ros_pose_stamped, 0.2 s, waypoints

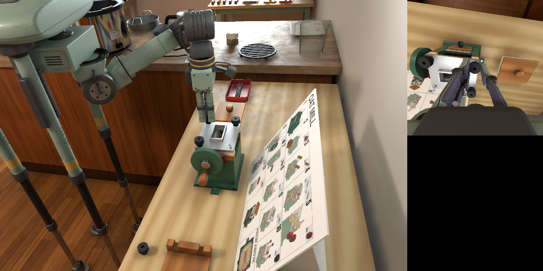R 631 -178 170, 0 0 -100, 0 100 0, 23. Base. Camera 750 -909 645, -15 79 -60, 99 12 -9
pose: {position: {x: 0.6312, y: -0.1776, z: 0.1704}, orientation: {x: 0.002, y: 1.000, z: -0.001, w: 0.001}}
gripper: {position: 0.0227}
base: {forward: 0.0000, left: 0.0000, turn_left: 0.000}

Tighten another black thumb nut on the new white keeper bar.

pose: {position: {x: 0.6317, y: -0.1786, z: 0.1707}, orientation: {x: 0.251, y: 0.968, z: -0.001, w: 0.001}}
gripper: {position: 0.0139}
